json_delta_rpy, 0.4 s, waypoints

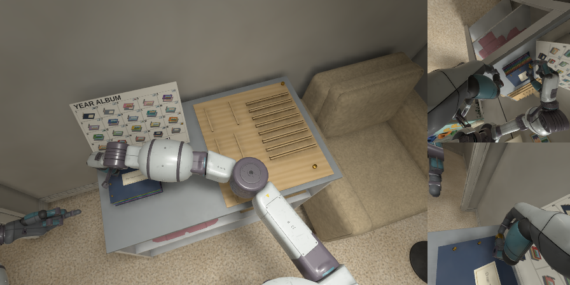R 817 431 71, 1 0 -100, 63 78 1, 4, tips 25 40 133, 27 74 135, 8 56 79. L 654 570 173, 1 -98 18, 0 18 98, 0, tips 44 -96 117, 40 -136 150, 8 -50 80. Base. Camera 341 113 1080, 42 -12 -90, -29 -96 0

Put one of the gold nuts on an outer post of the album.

{"right": {"position": {"x": 0.6, "y": -0.2, "z": -4.8}, "grip": 0.00, "thumb": {"thumb_x": 0.9, "thumb_y": 5.1, "thumb_z": -2.0}, "index": {"index_x": 0.7, "index_y": -4.2, "index_z": -2.7}, "middle": {"middle_x": 0.0, "middle_y": 0.1, "middle_z": 0.0}}, "left": {"position": {"x": -0.1, "y": 0.0, "z": 0.1}, "thumb": {"thumb_x": 0.2, "thumb_y": -0.8, "thumb_z": -0.2}, "index": {"index_x": -0.3, "index_y": 0.4, "index_z": 0.4}, "middle": {"middle_x": 0.0, "middle_y": 0.0, "middle_z": -0.1}}, "base": {"forward": 0.0, "left": -0.1, "turn_left": 0.0}}
